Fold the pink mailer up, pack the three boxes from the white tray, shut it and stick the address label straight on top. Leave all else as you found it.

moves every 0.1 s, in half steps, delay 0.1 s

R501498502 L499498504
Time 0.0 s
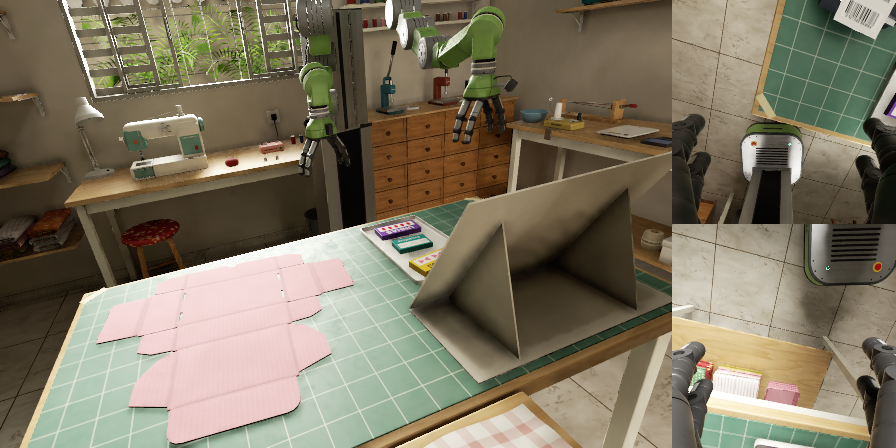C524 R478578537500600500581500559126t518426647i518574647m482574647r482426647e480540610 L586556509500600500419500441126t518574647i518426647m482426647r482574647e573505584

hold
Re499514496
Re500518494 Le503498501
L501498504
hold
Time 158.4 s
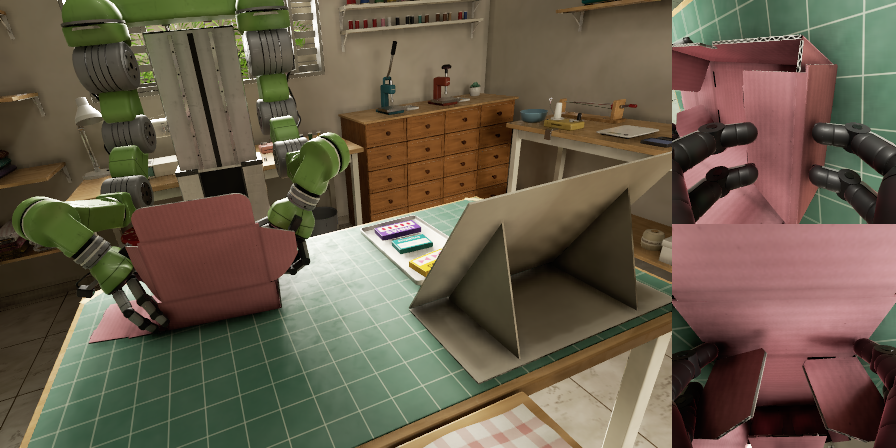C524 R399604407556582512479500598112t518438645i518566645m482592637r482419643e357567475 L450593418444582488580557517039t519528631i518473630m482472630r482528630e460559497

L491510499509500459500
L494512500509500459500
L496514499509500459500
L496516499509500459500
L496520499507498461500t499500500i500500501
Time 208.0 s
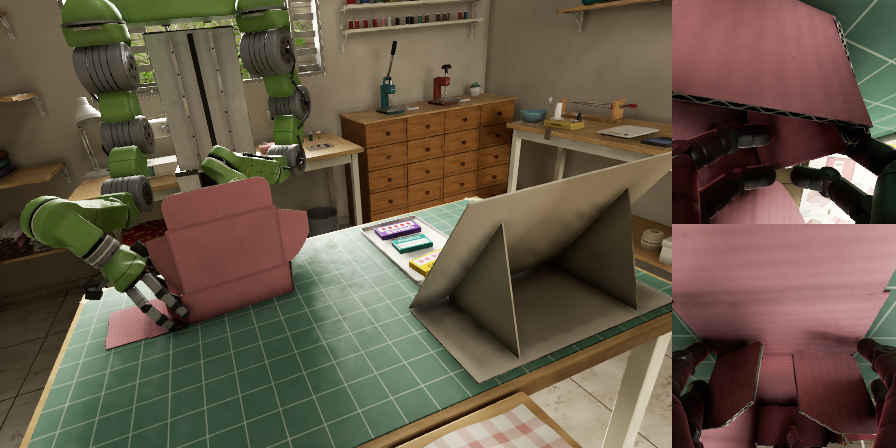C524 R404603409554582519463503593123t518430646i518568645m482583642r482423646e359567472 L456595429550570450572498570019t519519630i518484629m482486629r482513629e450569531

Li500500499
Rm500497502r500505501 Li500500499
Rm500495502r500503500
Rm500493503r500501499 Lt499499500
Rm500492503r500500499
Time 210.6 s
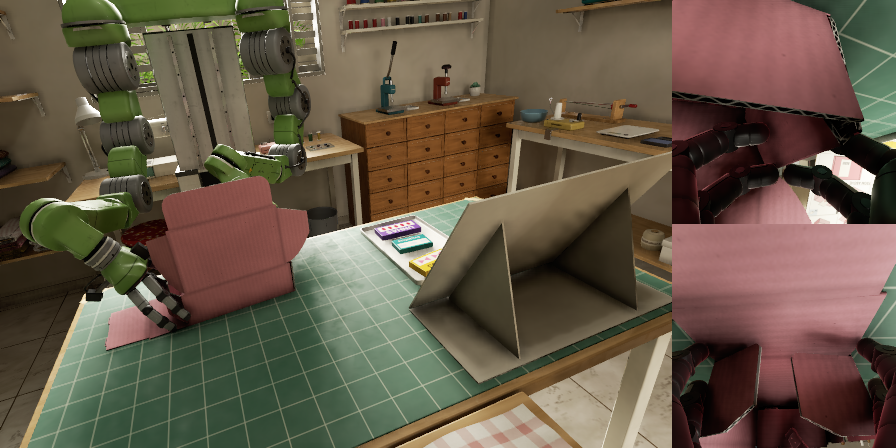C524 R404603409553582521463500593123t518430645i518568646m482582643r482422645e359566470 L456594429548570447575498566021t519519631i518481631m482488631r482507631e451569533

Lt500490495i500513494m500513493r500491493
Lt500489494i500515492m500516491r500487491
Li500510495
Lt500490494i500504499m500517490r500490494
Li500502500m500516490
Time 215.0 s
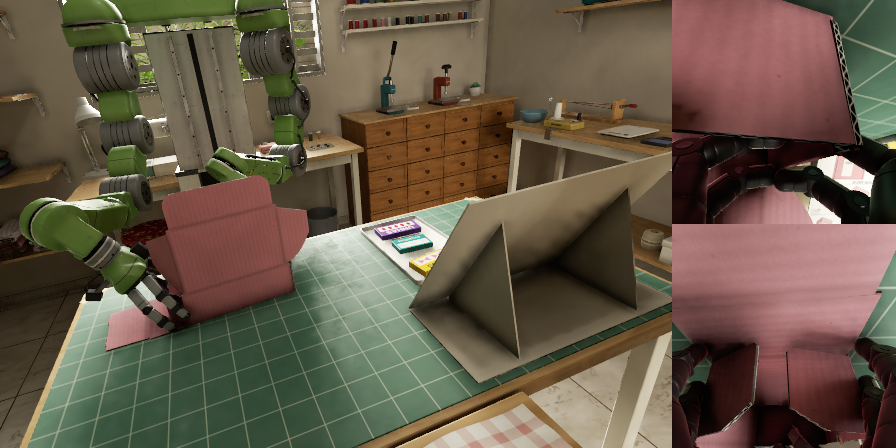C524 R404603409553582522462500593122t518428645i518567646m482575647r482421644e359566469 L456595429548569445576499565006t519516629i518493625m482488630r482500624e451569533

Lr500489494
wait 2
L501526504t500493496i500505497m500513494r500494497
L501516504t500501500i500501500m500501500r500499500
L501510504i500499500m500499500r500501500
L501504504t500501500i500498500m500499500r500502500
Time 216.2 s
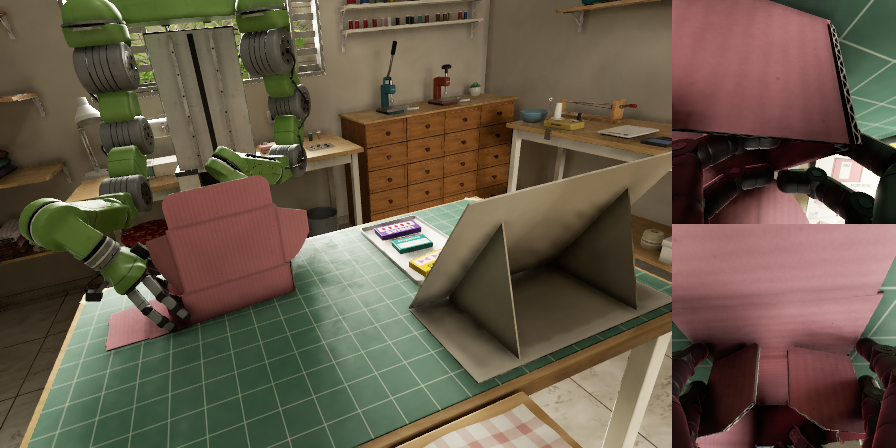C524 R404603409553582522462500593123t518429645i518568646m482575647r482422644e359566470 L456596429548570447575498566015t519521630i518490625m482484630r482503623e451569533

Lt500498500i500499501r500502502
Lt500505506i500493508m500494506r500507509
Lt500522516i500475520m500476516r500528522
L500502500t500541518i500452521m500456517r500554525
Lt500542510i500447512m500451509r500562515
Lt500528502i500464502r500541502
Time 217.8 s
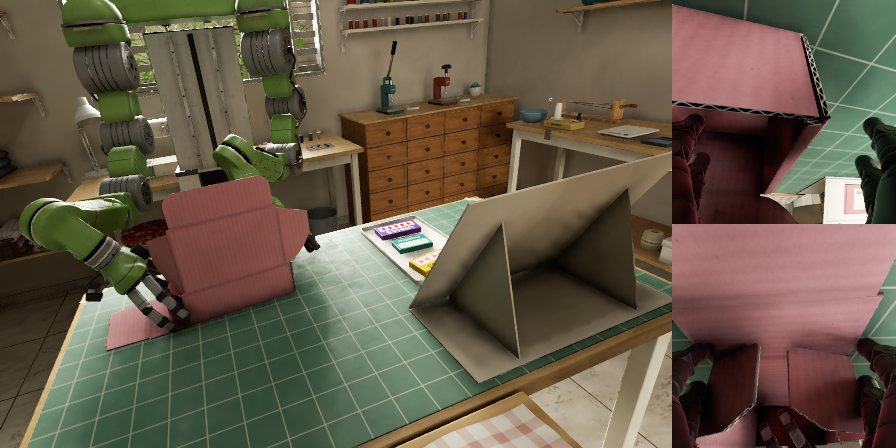C524 R404603409553582522462500593123t518429645i518568646m482574647r482422644e359566470 L457597431536584460580494560126t519574647i518426646m482426647r482574647e449567528

L506508506542514523500
L508512506545514524500
L508516506542514523500
L506524504532510518500
L503532503521506512500
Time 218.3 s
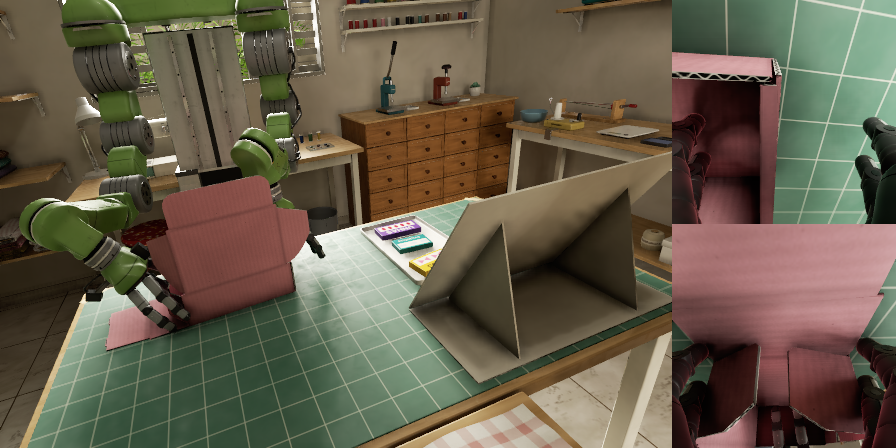C524 R404603409553582522462500593123t518429645i518568646m482574647r482422644e359566470 L458601433513599493589492546126t519574647i518426646m482426647r482574647e449560511

L501536504510504505500
R499506504 L501538504
R507498502499496498500 L500538506
R512490498499492498500m500504497r500502501 Li500502501
R502488493499494498500t500501500m500505497r500506503
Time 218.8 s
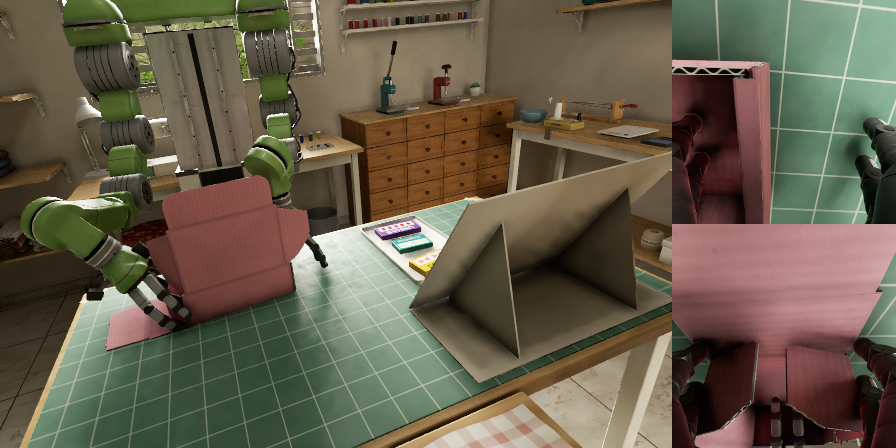C524 R404603409552582522461500592121t518429645i518566647m482573648r482420644e359565469 L459605433503600500591497542126t519574647i518424645m482425646r482574647e451560507

R483488487i500498500m500505496r500508504 Li500504502m500502501
R464494483500498500500m500502498r500508504
R457498481i500499500m500498501r500508504
R471500485m500497502r500502501 Li500505503m500503501
Rm500496502r500497498 Li500506503
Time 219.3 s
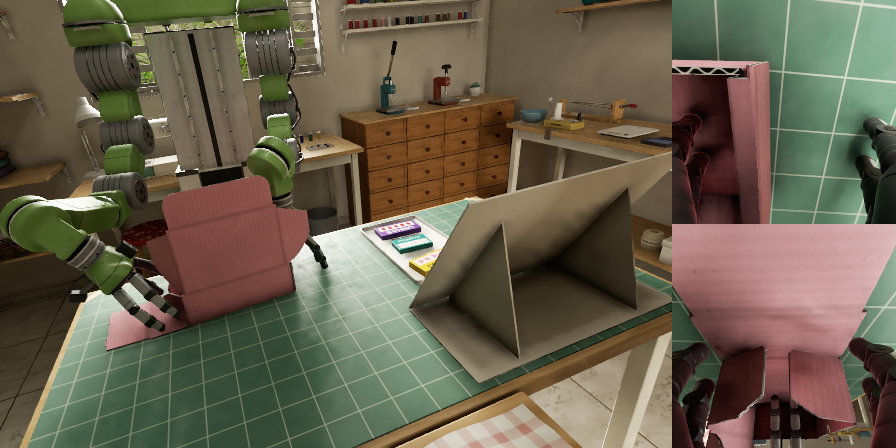C524 R398601406552582524458500591116t518430645i518563647m482577645r482428648e358563466 L459606433502600499591499542126t519574647i518424645m482425646r482574647e451560508

Rr500495497 Lm500503501
Rr500495498 L499500498500500500500i500506502
hold
hold
Li500499500m500499500
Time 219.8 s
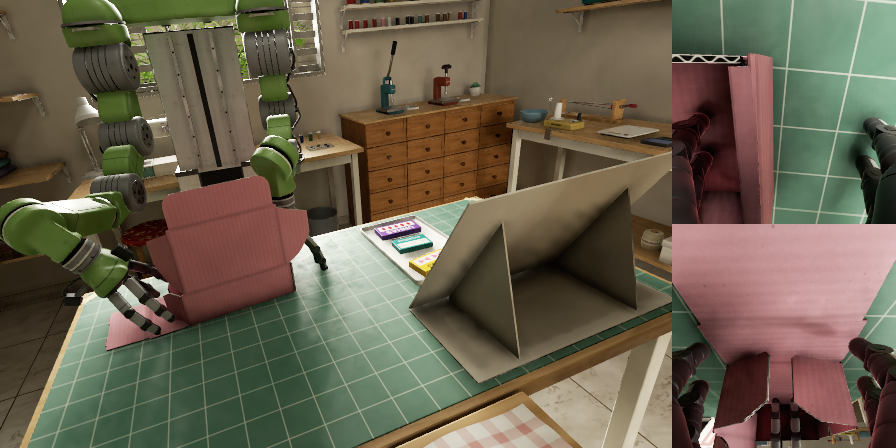C524 R398601404552582524458500591116t518430645i518562648m482574646r482423645e357563465 L459606432499600499591502541126t519574646i518429648m482427647r482574647e452561508

Li500498499
Li500497499
L500512506504500492500
R501500502 L500526506508500487500
L499530509508498487500i500499500
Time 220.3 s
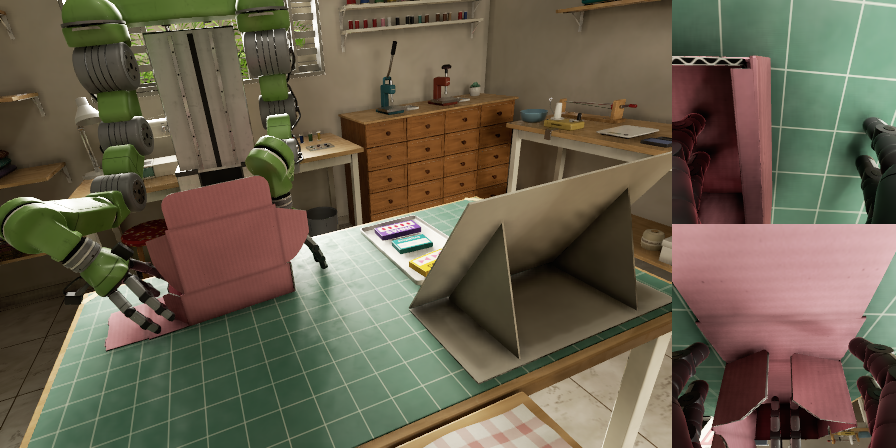C524 R398601405552582524458500591116t518430645i518562648m482574646r482423646e357563466 L459605432502600500591498541126t519574647i518425646m482425646r482574647e451560507

R501500502 Li500501501
Lm500504502
Li500503502m500505502
Li500504502m500506502
Lm500506502
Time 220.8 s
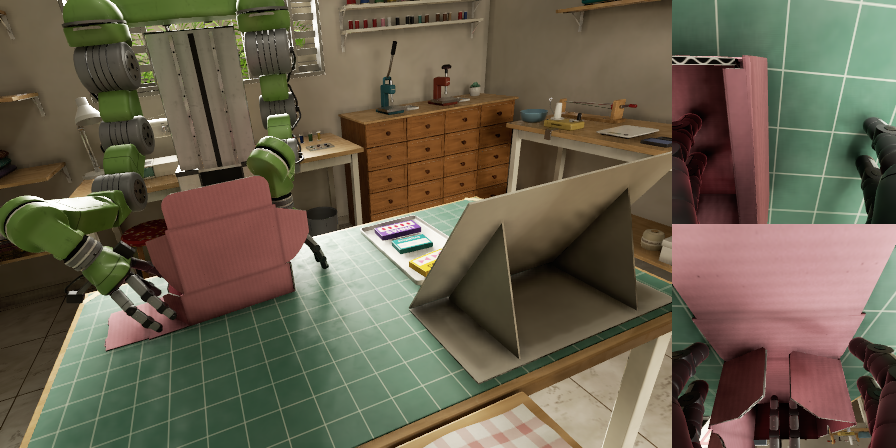C524 R398601406552582524458500591116t518430645i518562648m482574646r482423646e358563466 L459606433501600500591499542126t519574647i518424646m482423645r482574647e451560507

R497500499 Li500504502m500506502
R496500499 Li500504502m500506503
Li500504502m500506503
Li500505502m500507503
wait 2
R497500499t500505501i500499499m500495500r500507501 Li500505503m500507503
R497500497t500511501i500493499m500490500r500513501 Lm500508503
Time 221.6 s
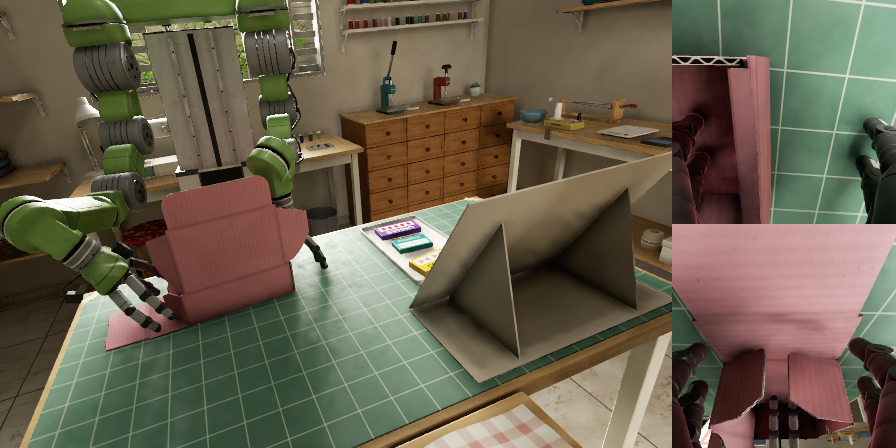C524 R398601406552582524458500591116t518430645i518562648m482574646r482423646e357563466 L459606432501600500591499542126t519574647i518425646m482425646r482574647e451560507

R497500497t500512501i500490499m500488500r500514501 Li500505503
Rt500509501i500489500m500488500r500512500 Li500506502
Rt500505500i500495500m500488500r500511500
R500500500t500504500i500495500m500488500r500511500 Lm500508503
R503500501t500504500m500495500r500511500
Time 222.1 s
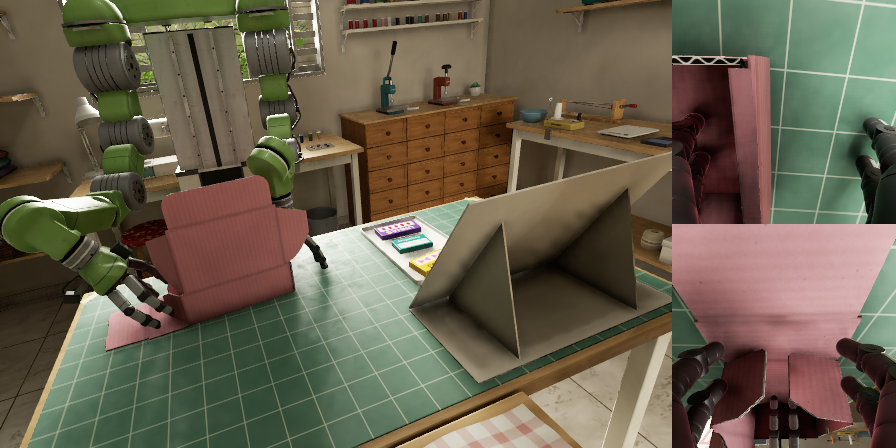C524 R397601405552582524458500591091t518444647i518551647m482557647r482441647e357563465 L459606432501600500591499542126t519574647i518425646m482425646r482574647e451560507

Rt500506500m500495500r500504500
R502502499t500503500m500497500r500504500 Lm500508503
R502502499t500503500i500489500m500489500r500509500 Li500506503
R504500501t500512500i500476498m500475498r500524498 Lm500509503
R507500502t500521498i500465493m500467494r500533494
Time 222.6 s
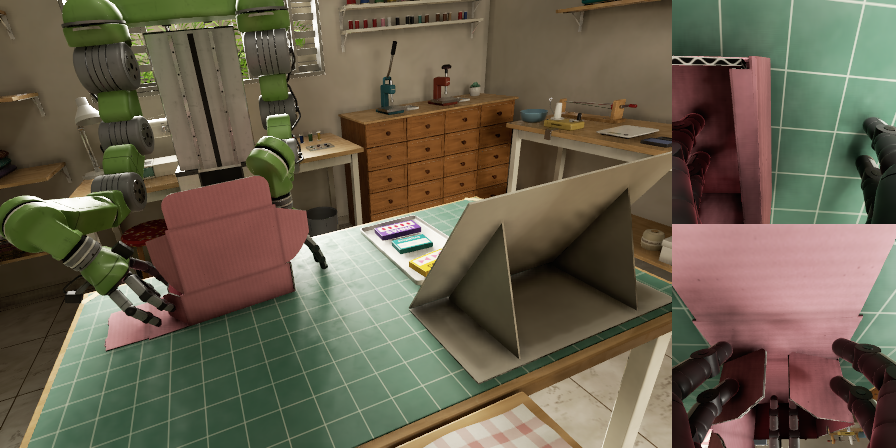C524 R398601406552582524458500591081t518450647i518547647m482547647r482452647e357563466 L459606432501600500591499542126t519574647i518425646m482425646r482574647e451560507

R511500507t500499500i500509500m500508500r500493500
R516500509m500522501r500479501
R520500510m500530502r500471502 Li500506502
R524500508m500520499r500481499
R529502509m500514499r500488499
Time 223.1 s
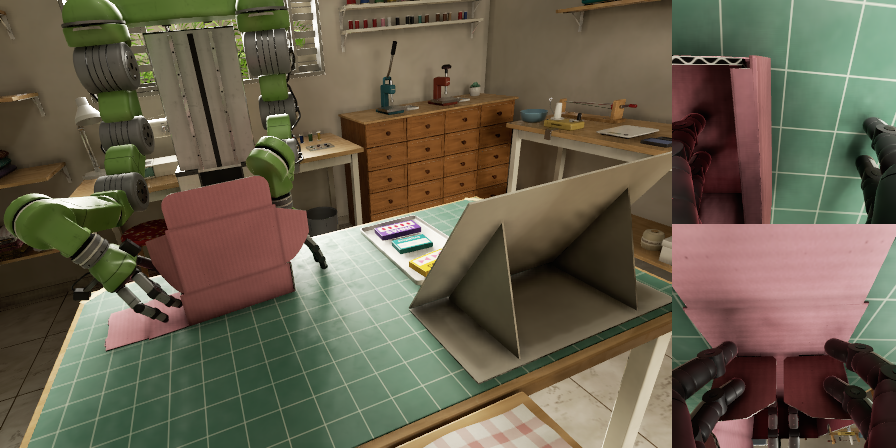C524 R401600407552582524458500591075t518453647i518544647m482546647r482453647e359564467 L459605432501600500591499542126t519574647i518426647m482426647r482574647e451560507

R531502510
R531502510m500507499r500494499 Lm500508502
R531500510r500497499 Lm500507502
R529500509m500503499r500498499 Li500504502
R520502510m500503500r500498500 Lm500505502
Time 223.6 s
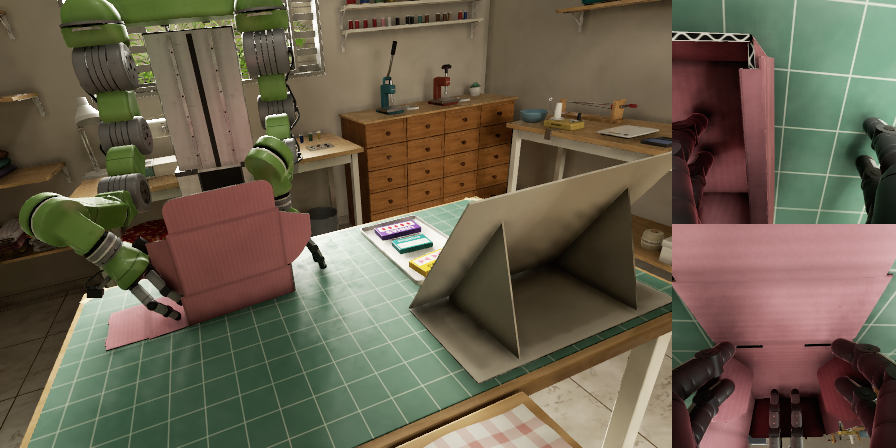C524 R406600409552582524458500591079t518452647i518547646m482553646r482447646e360564468 L458605432501600500591499542126t519574647i518428647m482428647r482574647e451560507

R510502511m500502500r500498500 Li500503502
R504502516m500501500r500498500
R501502515r500499500
R500502511m500504499r500501500
R494502502r500502500
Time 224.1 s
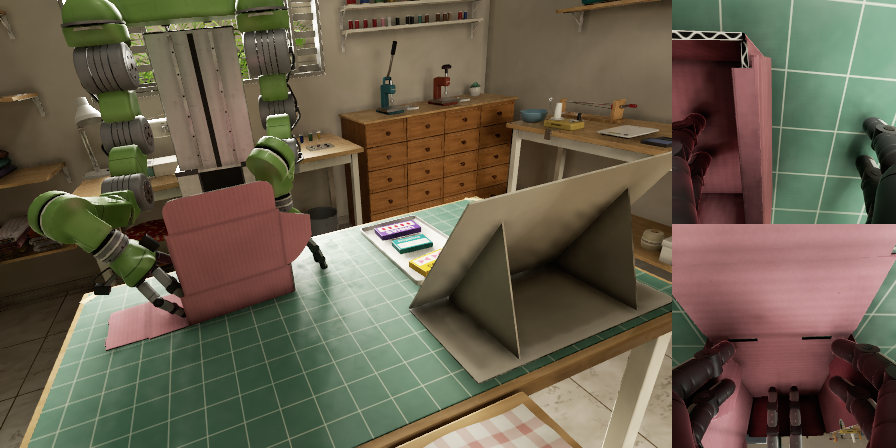C524 R408600411553582524459500591080t518452647i518547646m482547647r482447646e360565469 L459606432501600500591499541126t519574647i518426647m482426646r482574647e451560507

R485502493r500503500
R471502485m500508499r500503500 Lm500507503
R460498478
R451490475498500501500
R446480473497502503500m500501500r500501500 Li500506503
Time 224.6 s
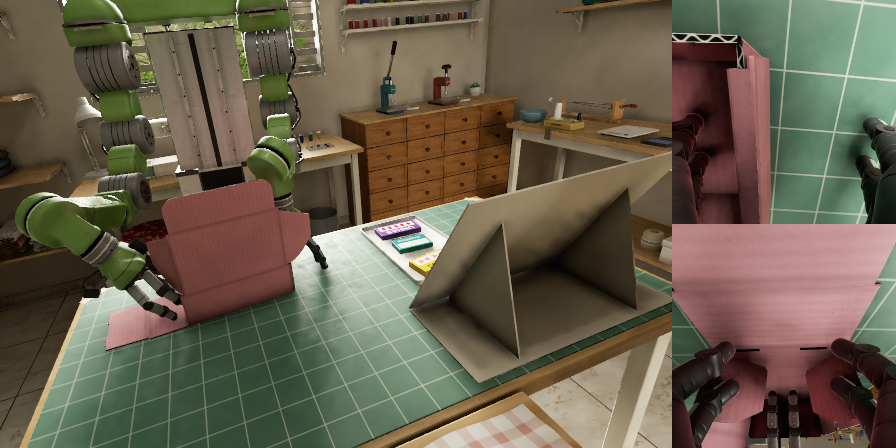C524 R403601408552582524458500591080t518452647i518547646m482551646r482451646e359564467 L459606433501600500591499542126t519574647i518425646m482425646r482574647e451560507

R444468473498508511500m500497500 Li500506503m500508503
R447462477499516522500m500496500
R460470484504528524500e498468501 Li500506502e494508500
R476482494508538523500
R486490497510542522500 Lm500508503
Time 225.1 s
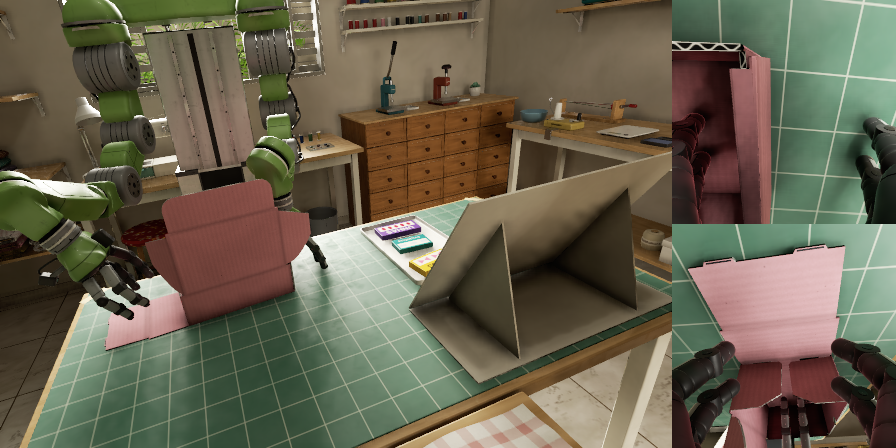C524 R390593402546587518467497594080t518452647i518547646m482550646r482452646e356558465 L459605432501600500591499542126t519574647i518425647m482426647r482574647e451560507

R490492497510544522500 Li500507502
R491492499510544522500
R491494499510544522500
R494494500509544520500 Li500507503
R494494500509544520500
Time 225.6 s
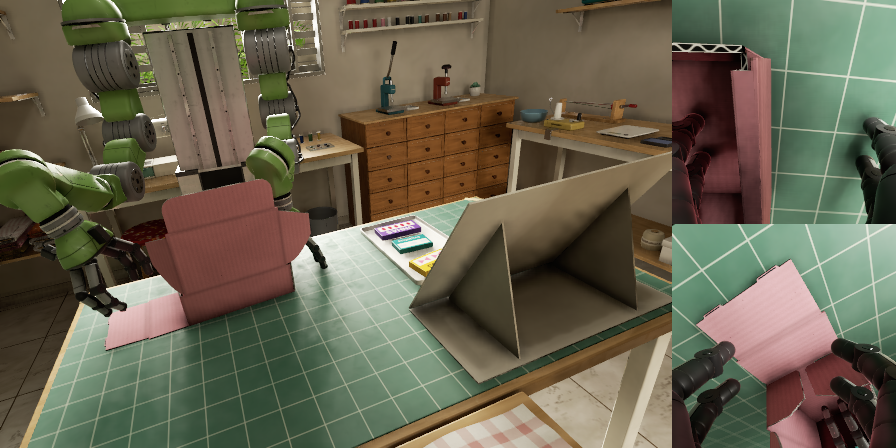C524 R385590402532594510513485598080t518452647i518547646m482549646r482452646e358557467 L459606433501600499591499542126t519574647i518425646m482426647r482574647e451561507

R491494499509544520500
R493496498511540519500
R496498499507526513500 Lm500509503
hold
Li500508504
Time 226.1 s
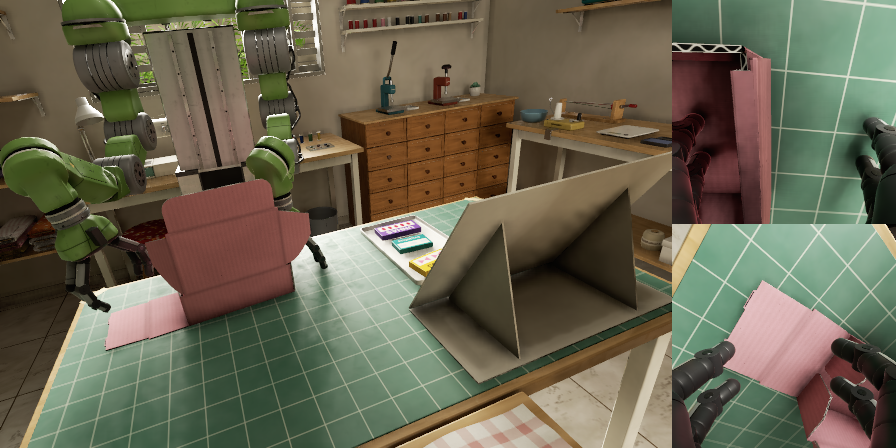C524 R383589402520598508548483586080t518452647i518547646m482549646r482452646e359553468 L459606433501600499591499542126t519574647i518425646m482426647r482574647e451561507

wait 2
R499500498
Rt500499500i500502501m500500501r500499501
Rt500492502i500508502m500507502r500493502 Li500508503
Rt500485502i500517502m500516502r500483502
Rt500481500i500521500m500520500r500479500
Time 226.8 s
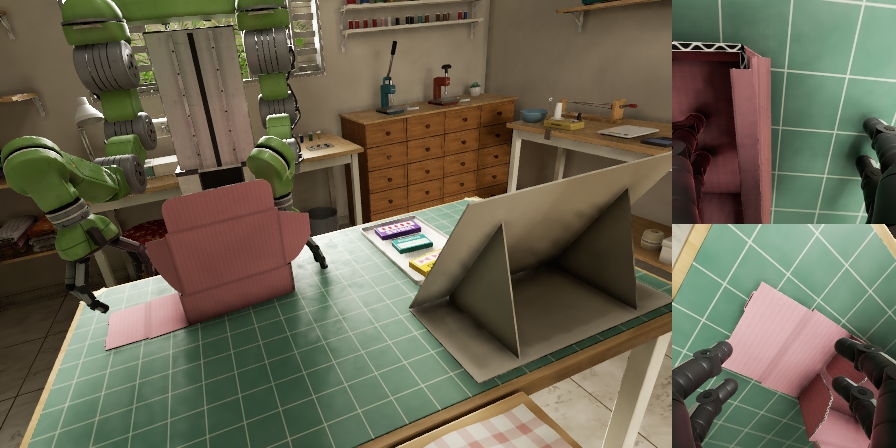C524 R383589402519598508549483585090t518447648i518553648m482553647r482447648e360553468 L459606432501600500591500542126t519574647i518426647m482426647r482574647e451560507

Rt500485499i500518498m500517499r500482498
Rt500490498
Rt500493498
Li500508502
Rt500499500
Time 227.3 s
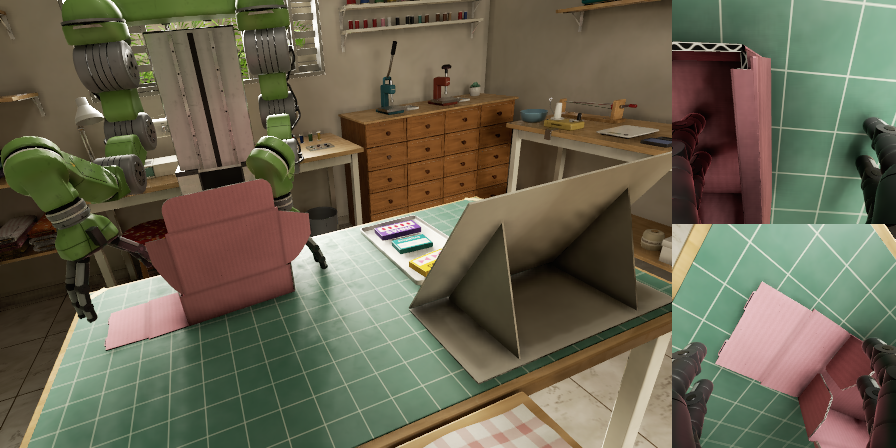C524 R383589402519598508549483585126t518426646i518574647m482574647r482426646e360553468 L459606432501600500591500542126t519574647i518426647m482426647r482574647e451560507

R499504498502502499500t500511500i500494500m500495500r500506500
R496506495504508499500t500514501i500489500m500489500r500512500 L498530507507500485500
R494508494504512501500t500511500i500488500m500489500r500512500
R494508494504514501500t500507500i500489500m500490500r500511500e497498497
R494508494504514501500t500505500i500489500m500490500r500512500e497498497 L501530508
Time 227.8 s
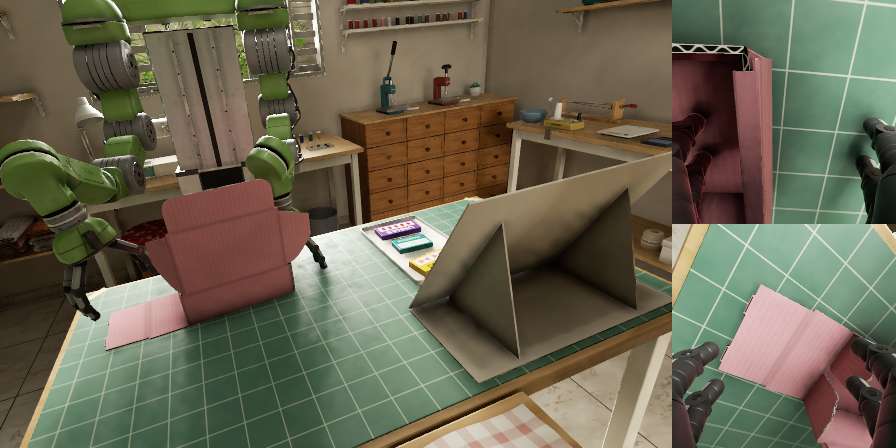C524 R383590401520598509553482583109t518438647i518563647m482564647r482437647e359553467 L459606432501600499591499542126t519574647i518426646m482427647r482574647e451561507

R494510494504514499500t500505500i500489500m500490500r500512500e495500498
R494510494504514499500t500505500i500489500m500490500r500512500e495502498 Li500508504
R494508494504514501500t500506500i500489498m500490500r500512496e497500497 Lm500507503
R494508494504514501500t500507499i500488493m500490496r500512491e496500495
R494510496504514499500t500508500i500488488m500490493r500513486e497500497
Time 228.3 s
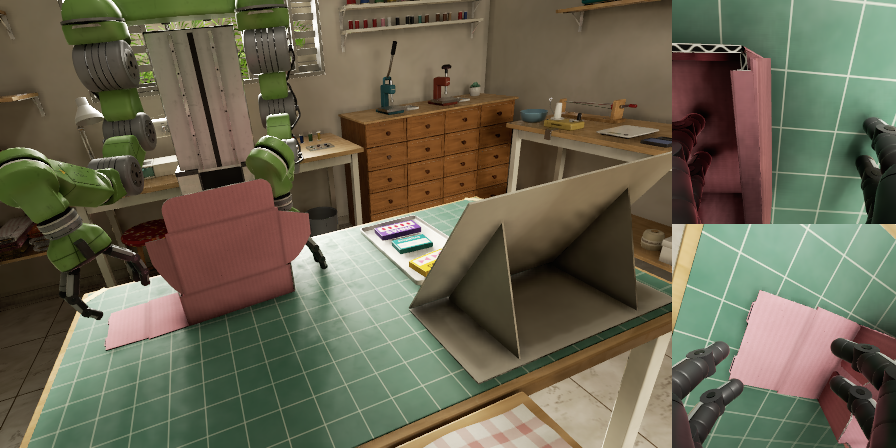C524 R381592400521597511565478573081t518448647i518545646m482547647r482457645e358553466 L459606432501600499591499542126t519574647i518426646m482426647r482574647e451560507

R494510496504514499500t500509497i500488486m500488486r500511487e495500498
R492508494504514501500t500509494i500490490m500488487r500504493e496500495 Lm500508502
R492508494504514501500t500509491i500497495m500490491r500503497e496500495
R494508494504514501500t500510488i500497499m500497496r500503499e497500497 Li500509503
R494508494504514499500t500511490m500498499e497500497
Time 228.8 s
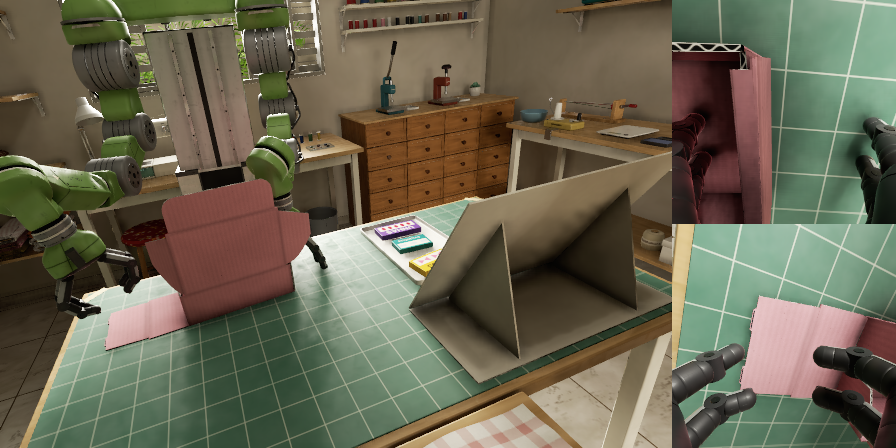C524 R379594399523597512573475563051t518463639i518530631m482529631r482470631e358553466 L459606432501600499591500541126t519574647i518426647m482427646r482574647e451560507

R494510494504514499500t500507498i500495499m500495498r500504499e495500498
R494510494504514501500t500503504i500488496m500488496r500511497e497500497 Lm500507503
R494508496504514501500t500495502i500501500m500499500r500500501e497502497 Li500509504
R494508496504514499500t500500495i500503501m500503501r500497501e497504499
R494508494504514499500t500501495i500506502m500506502 Lm500506503
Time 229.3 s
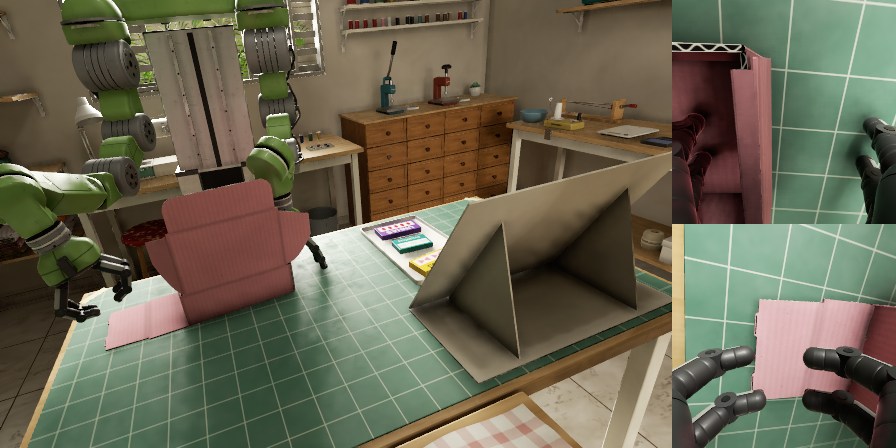C524 R378596398525596512580473553036t518470636i518522629m482522628r482478629e357553465 L459606432501600499591500541126t519574647i518426646m482427647r482574647e451560507

R494508494504514501500t500503497
R494508494504514501500t500502499r500499500
R497520497502510499500 Li500510503
R502536499500506500500
R504544501500502500500
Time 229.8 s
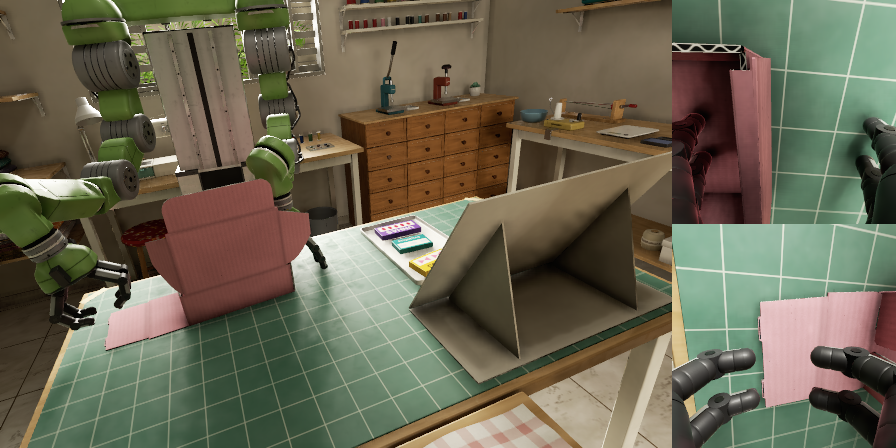C524 R376599397527596512586471542040t518472631i518528631m482527630r482472630e356555464 L459606432501600499591500542126t519574647i518426647m482426647r482574647e451560507

R504542501 Lm500506502
R504532501
R505520502
R508510504 Li500510504
R513508506 Lm500506502
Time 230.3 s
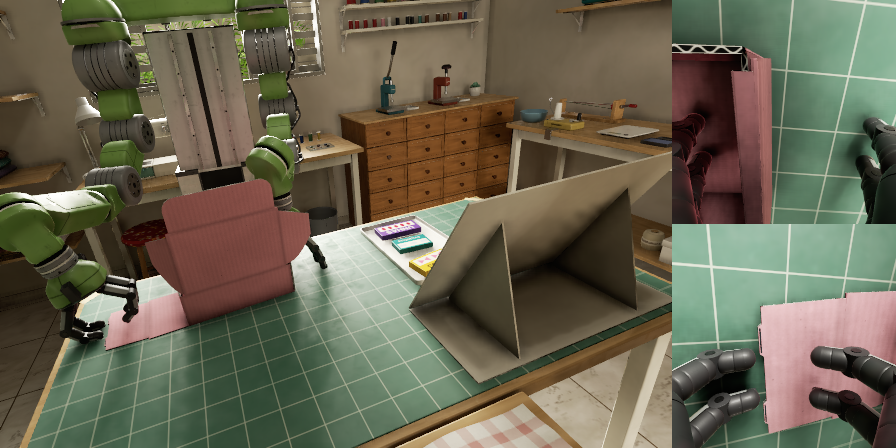C524 R378608397526596512586471541040t518472630i518528631m482528630r482472630e356559465 L459606432501600499591499542126t519574647i518426646m482426647r482574647e451561507

R515508507
R513508508
R511508507t501503500
Rt500500501i500499500m500499500r500502500
R508508506t500503500i500493498m500494498r500507498 Lm500505501
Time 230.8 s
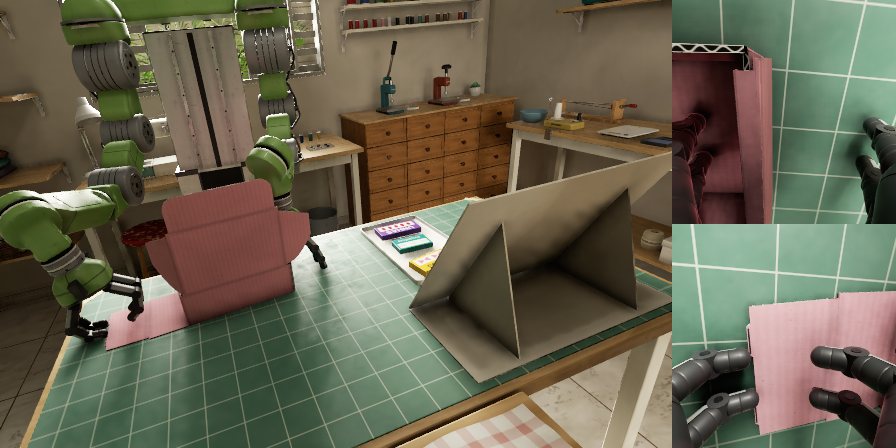C524 R379608398525596511587472542043t519468631i518528631m482527630r482471631e357559466 L459605432501600499591499542126t519574647i518426647m482427647r482574647e451560507

Rt500507499i500489496m500489496r500512496
Rt500509498i500488495m500488495r500515494
Rt500507498i500493497m500493497r500513495 Lm500504502
Rt500508498i500497500m500497500r500512496
R511502507t500504500i500502503m500502503r500508499
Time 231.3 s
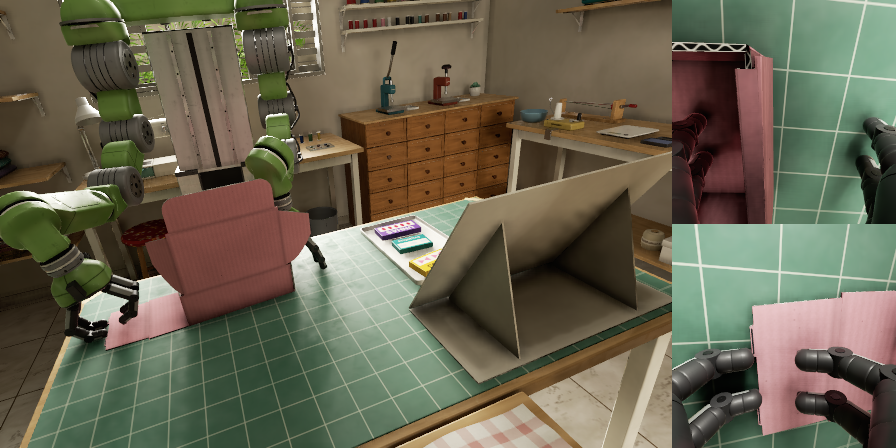C524 R379608398525596511587473541028t518471630i518516626m482516626r482474630e357559466 L458605432501600499591499541126t519574647i518427647m482428647r482574647e451560507

R511494507t500503500i500504503m500504503r500506499 Lm500503501
R513488506t500502500i500505502m500505502r500505499 Li500508503m500502501
R511486507t500502499i500504501m500504501r500505498
R513484508i500503501m500503501r500505498 Lm500502501
R513484508m500501501r500507498 Lm500502501
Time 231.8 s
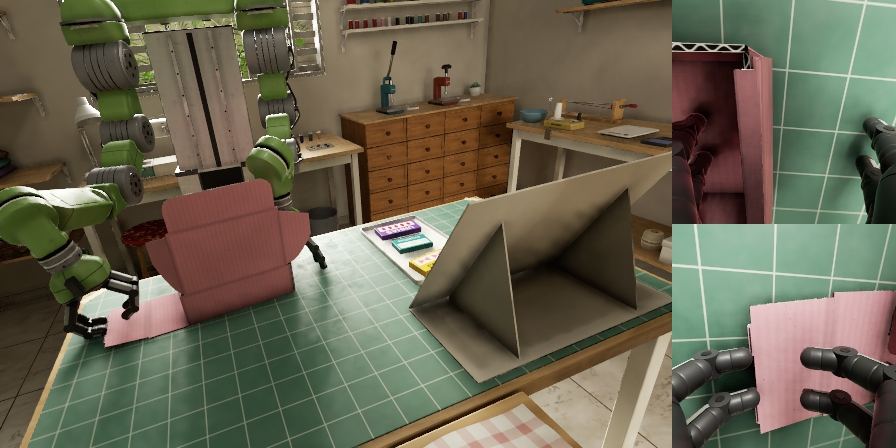C524 R379605398526596511587472541035t518469631i518520629m482521629r482472631e357558466 L459605432501600499591500542126t519574647i518426647m482427647r482574647e451560507

R515480507t500505499i500499500m500499500r500508497
R518480508r500509497 Li500508503m500502501
R521480512
R524480513
R526482514t500504500r500507498 Lm500501501
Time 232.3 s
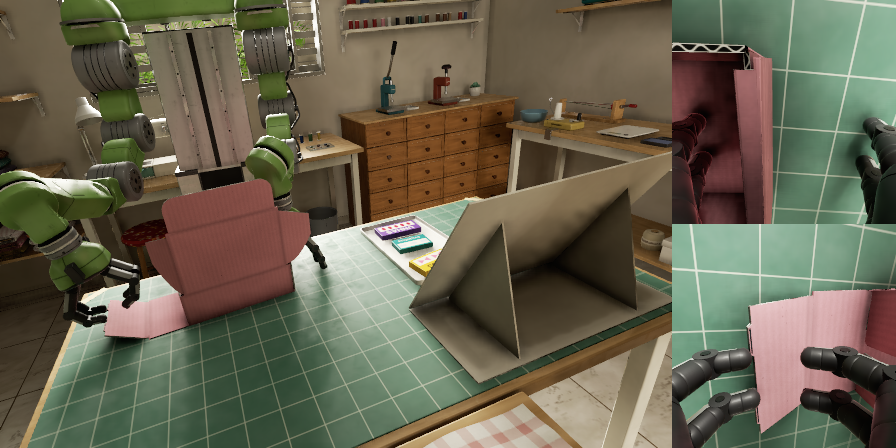C524 R381599399526596511587472541035t518469630i518520629m482520629r482473631e358556466 L459605432501600499591499542126t519574647i518426647m482427647r482574647e451560507

R526484514i500501500m500501500
R510492505t500505500i500508501m500508501r500494501
R486504490503500501500t500506501r500493502
R481508488t500505501m500506501
Lm500503501
